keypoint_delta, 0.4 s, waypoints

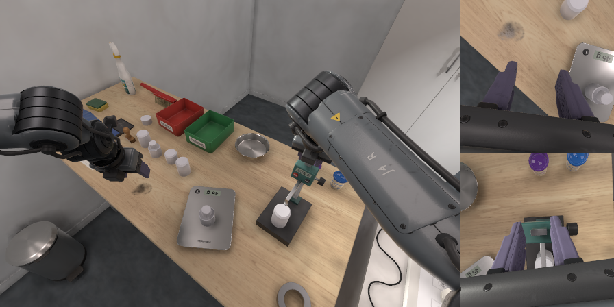R 220 425 383, 23 90 37, 85 0 -53, 34. L -264 458 358, 1 93 37, 100 0 -2, 52. Base. Camera 672, 0 73 68, 100 0 0

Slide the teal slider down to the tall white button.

R501513500498500499499501500 L500500500 B500500500
